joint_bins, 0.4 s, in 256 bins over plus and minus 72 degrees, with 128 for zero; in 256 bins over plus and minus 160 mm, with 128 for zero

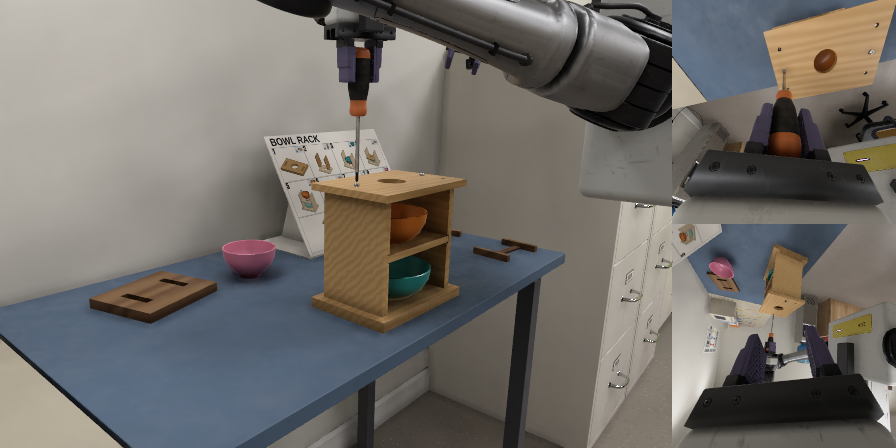R joints 98 65 -71 102 -45 90 110, 451 -285 436, -11 67 -74, -90 -38 -21, 50. L joints 113 50 -87 120 114 -100 -137, 403 209 394, 0 0 -100, -50 -87 0, 29. Torso joints 332. Base. Camera -71 915 368, 57 -79 -24, -81 -59 1

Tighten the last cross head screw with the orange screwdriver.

128 128 128 128 128 128 128 136 138 128 116 128 131 134 209 0 128 128 128 128
